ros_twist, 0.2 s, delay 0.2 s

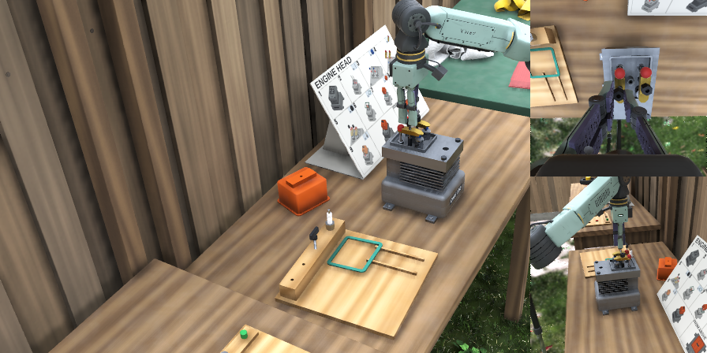R 644 75 252, -1 0 -100, 37 -93 -1, 14. Base. Camera -441 1065 1088, 73 -39 -56, -53 -84 -11

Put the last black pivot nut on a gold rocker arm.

twist: {linear: {x: 0.000, y: 0.000, z: 0.000}, angular: {x: 0.00, y: 0.00, z: 0.00}}
gripper: {position: 0.000}
cmd_vel: {linear: {x: 0.000, y: 0.000}, angular: {z: 0.00}}
